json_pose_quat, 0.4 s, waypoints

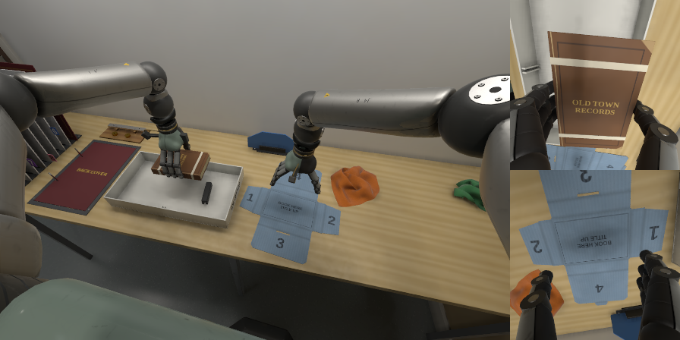R 594 -4 118, 0 1 -100, 11 99 1, 126, tips 0 -75 145, 23 74 147, 0 74 147, -23 74 147. L 582 409 131, 0 -1 -100, 100 8 0, 107, tips 0 63 145, 23 -61 147, 0 -61 147, -23 -61 147. Base. Camera 131 18 698, 63 16 -76, 25 -97 0
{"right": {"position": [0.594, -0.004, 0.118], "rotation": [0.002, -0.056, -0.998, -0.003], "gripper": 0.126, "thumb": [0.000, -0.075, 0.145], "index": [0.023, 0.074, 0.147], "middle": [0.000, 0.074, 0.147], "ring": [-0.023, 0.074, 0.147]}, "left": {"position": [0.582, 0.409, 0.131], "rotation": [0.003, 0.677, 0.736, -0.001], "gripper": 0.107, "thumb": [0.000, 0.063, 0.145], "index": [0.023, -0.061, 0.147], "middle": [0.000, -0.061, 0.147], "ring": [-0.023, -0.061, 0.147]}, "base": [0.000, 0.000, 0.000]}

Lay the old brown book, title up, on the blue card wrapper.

{"right": {"position": [0.594, -0.003, 0.118], "rotation": [0.004, -0.053, -0.999, -0.002]}, "left": {"rotation": [0.002, 0.682, 0.732, -0.004], "gripper": 0.092, "thumb": [0.000, 0.041, 0.147], "index": [0.023, -0.049, 0.148], "middle": [0.000, -0.048, 0.148], "ring": [-0.023, -0.048, 0.148]}, "base": [-0.001, -0.027, 0.037]}
